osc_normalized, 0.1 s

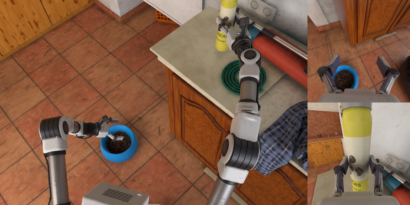R 773 -356 999, 96 27 0, 27 -96 0, 54. L 624 142 390, 29 -79 -54, -94 -34 -1, 96. Camera -119 -188 1807, 54 9 -84, 5 -100 -8

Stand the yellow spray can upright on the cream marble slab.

[0.001, -0.004, -0.039, 0.000, 0.000, 0.000, 0.06, 0.000, 0.000, 0.000, 0.000, 0.000, 0.000, -1.00]
